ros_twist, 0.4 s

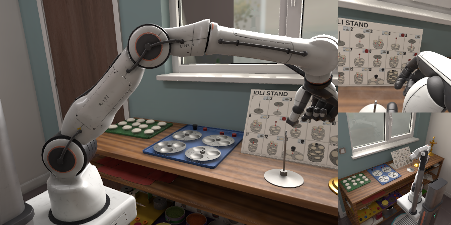R 571 -501 1035, 15 35 -93, 91 -41 0, 18, tips 24 39 155, 25 94 156, 9 61 106, -14 57 94, -30 55 85. Base. Camera -337 -601 1312, 80 54 -25, 54 -84 -6

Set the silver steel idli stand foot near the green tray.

twist: {linear: {x: 0.007, y: 0.020, z: -0.010}, angular: {x: 0.00, y: -0.02, z: 0.00}}
gripper: {position: 0.018}
thumb: {thumb_x: 0.000, thumb_y: 0.000, thumb_z: 0.000}
index: {index_x: 0.000, index_y: 0.000, index_z: 0.000}
middle: {middle_x: 0.000, middle_y: 0.000, middle_z: 0.000}
ring: {ring_x: 0.000, ring_y: 0.000, ring_z: 0.000}
little: {little_x: 0.000, little_y: 0.000, little_z: 0.000}
cmd_vel: {linear: {x: 0.000, y: 0.000}, angular: {z: 0.000}}
